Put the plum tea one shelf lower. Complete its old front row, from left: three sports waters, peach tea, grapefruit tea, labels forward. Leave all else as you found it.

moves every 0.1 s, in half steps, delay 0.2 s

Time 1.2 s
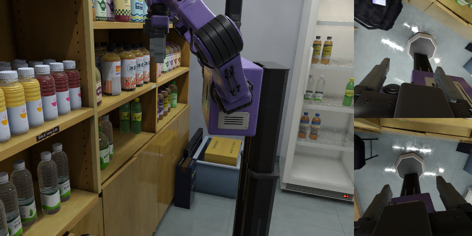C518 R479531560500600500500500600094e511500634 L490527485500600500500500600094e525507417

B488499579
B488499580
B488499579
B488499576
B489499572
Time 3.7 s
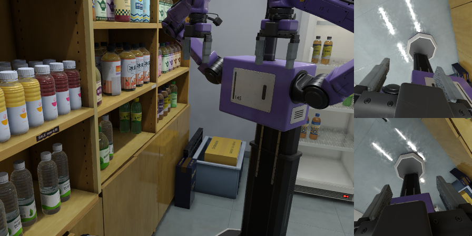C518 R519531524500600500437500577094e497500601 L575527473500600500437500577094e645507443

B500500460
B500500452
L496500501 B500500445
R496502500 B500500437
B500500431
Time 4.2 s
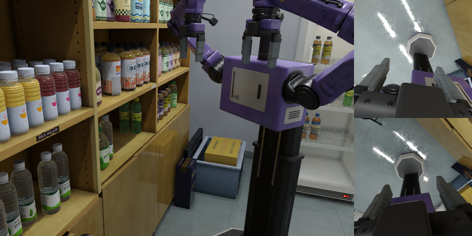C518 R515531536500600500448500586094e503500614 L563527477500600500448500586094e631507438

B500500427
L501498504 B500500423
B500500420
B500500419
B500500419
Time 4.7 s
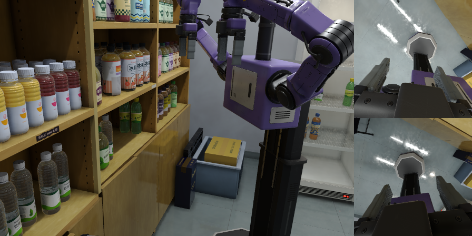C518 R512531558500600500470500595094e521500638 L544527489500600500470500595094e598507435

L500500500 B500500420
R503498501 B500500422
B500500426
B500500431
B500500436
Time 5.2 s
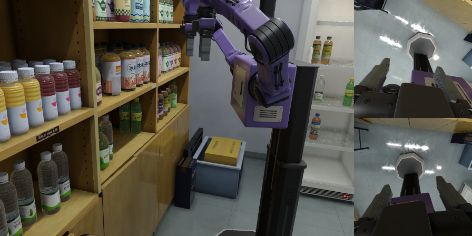C518 R517531587500600500503500600094e548500658 L525527512500600500503500600094e562507442

B500500443
R499500498 B500500450
B500500459
L501500497 B500500468
B500500477
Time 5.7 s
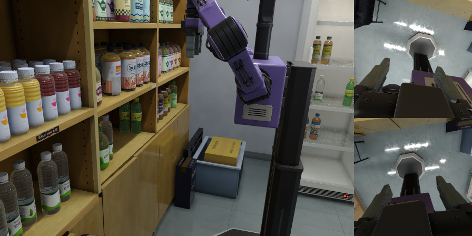C518 R526531605500600500525500597094e573500668 L517527530500600500525500597094e536507454

B500500487
R499500496
L501500497
hold
hold
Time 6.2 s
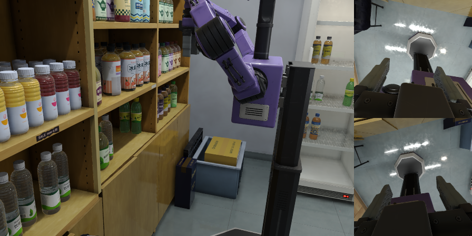C518 R528531609500600500531500595094e581500670 L515527535500600500531500595094e529507459

hold
R506500519500504500500 L487502501502500506500
R511500539500510500500 L472504500503500512500
R522500571500518500500 L448508499507500523500
R530500598500524500500 L429510500508500531500
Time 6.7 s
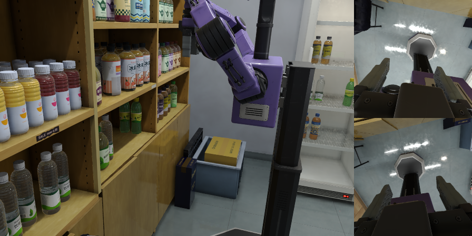C518 R528531610500600500531500595094e581500670 L514527534498600501530500595094e529507459

R534500618500528500500 L413512503511500539500
R538500627500530500500 L404512502513498542500
R538500627500532500500 L399512501513498544500
R536500621502530499500 L397512500514498546500
R529500600501526497500 L396510498514500546500
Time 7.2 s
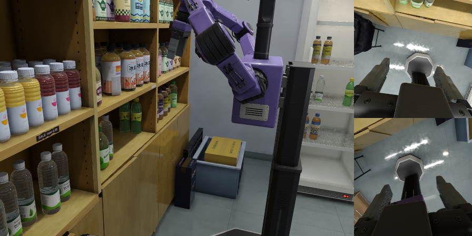C518 R535531632499600499548501588094e594506679 L498529534475597507530500595094e528511456

R524500577501520497500 L398510498514500546500
R514500546 L398508498514500546500
L398510498514500546500
L400508499514500546500
L400508499514498546500
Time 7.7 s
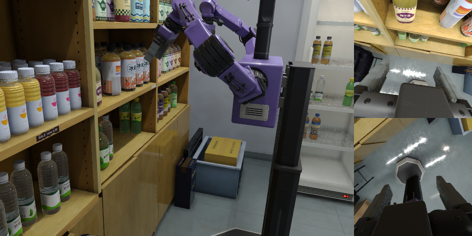C518 R540531649500600499561501579094e607513684 L477532534446583516529501596094e528518452

L400508499514498546500
L400506499514500546500
L403506500514500546500
L405506499514500546500
L409506498513500544500
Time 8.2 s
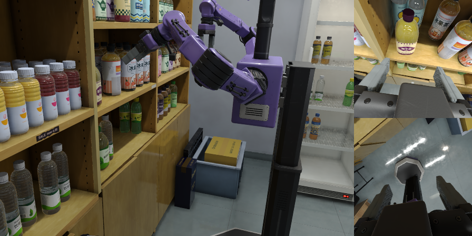C518 R540531649500600500561500579094e607513684 L456533534423559523528501596094e527527448

L415506497513500542500
L430504498511500534500
L448504499509500527500
L470502499
hold
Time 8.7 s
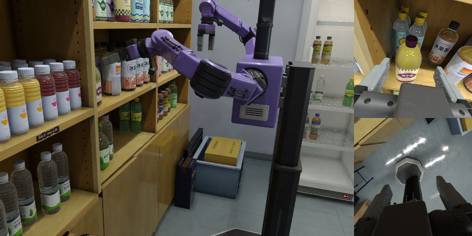C518 R540531649500600500561500579094e607513684 L438534534409533526528500596094e526533446

L496500500501500504500
hold
hold
hold
L488498503502500506495
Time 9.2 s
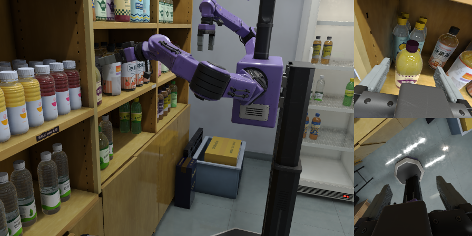C518 R540531649500600500561500579094e607513684 L436535534408528527528500596094e525534446

L475496503503500512484e490508506
L454496508506500521500
L438494512509502529488
L418494516511502532500
L409496519509502533494
L406498524506502526500
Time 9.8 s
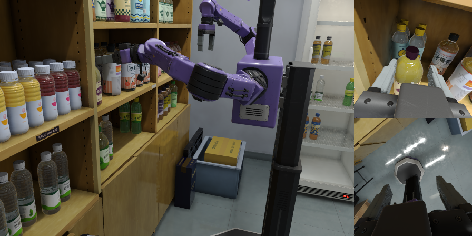C518 R540531649500600500561500579094e607513684 L429534535405517528528500596066e523535448

L412500527505502517500
L425498523
L442498517
L465498510
L483498505500500500497e489504511
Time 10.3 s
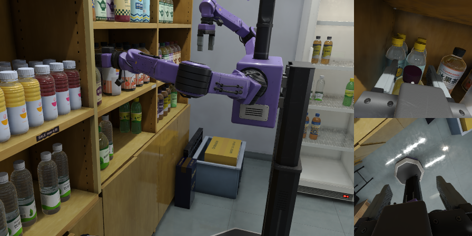C518 R540531649500600500561500579094e607513684 L411533540404501529529500596060e514535457

L494498502500500500497
L500500500500500500460
L499500498500500500460
L500500500500500500490
L500500500500500500490
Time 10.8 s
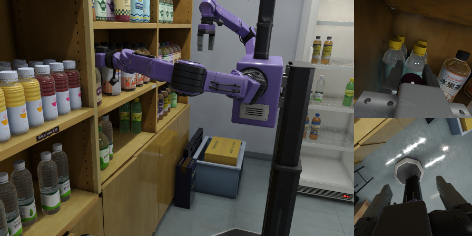C518 R540531649500600500561500579094e607513684 L406533541404500529529500596038e511535460

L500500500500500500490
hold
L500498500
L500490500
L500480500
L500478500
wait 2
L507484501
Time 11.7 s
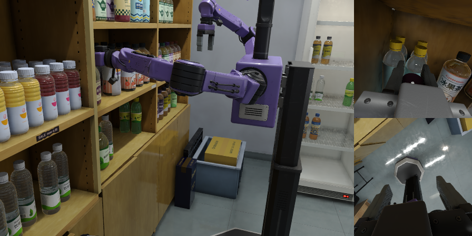C518 R539531649500600500561500579094e607513684 L405532541404500529529500596037e511534460

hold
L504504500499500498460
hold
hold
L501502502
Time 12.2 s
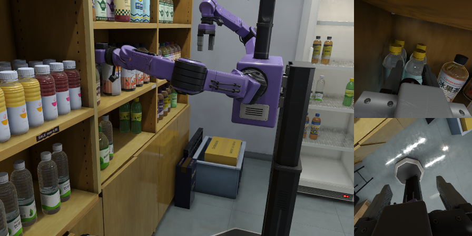C518 R540531649500600500561500579094e607513684 L406530541404500529529500596038e511534460

L512502502
L526502500
L556502499
L587502497
L613502498499498498500
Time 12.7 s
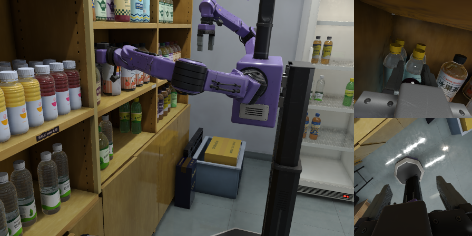C518 R540531649500600500561500579094e607513684 L408529541404499529529500596037e512534459

L628502496
L632504501
L635506504e541522462
L625526517502498499500
L603556532
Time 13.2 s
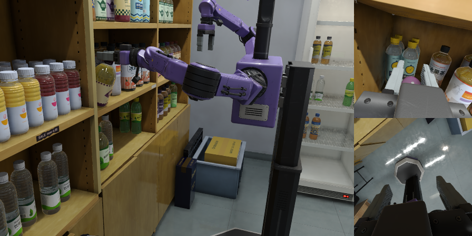C518 R539531649500600500561500579094e607513684 L431530540404499528528501596038e520535450

L572584551
L540608564
L514638574
L489658580e423510576
L470508506500500500500 B500500500
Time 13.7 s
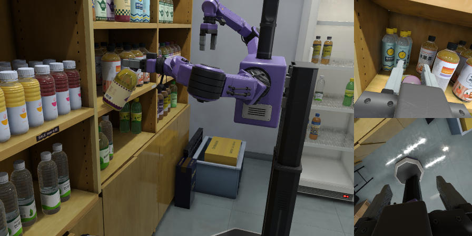C518 R543530648499600500561501579094e607513684 L454538547404497527527501596039e521536449

L480508504
hold
hold
hold
hold
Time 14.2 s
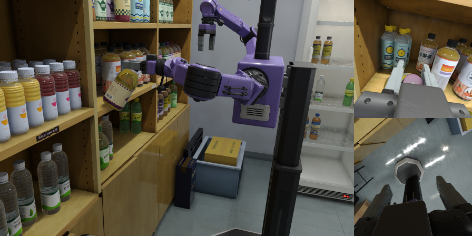C518 R541531649500600500561500579094e607513684 L452539547404498527527502596038e520536450

L490508502
L492506501502502499500
L494506500
L494504500
L496502500
L498502501
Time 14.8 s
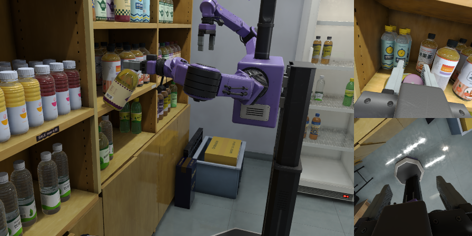C518 R540531649500600500561500579094e607513684 L452539547404498527527502596038e520536450

L494500500499502498500
L481494501500502496500
L468488500501502493500
L456484498
L449482497
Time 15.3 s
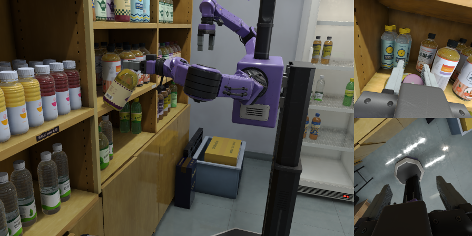C518 R540531649500600500561500579094e607513684 L451538547404499527527501596038e521536450

L444482494
L444484494
L444488494
L444490494
L444494494
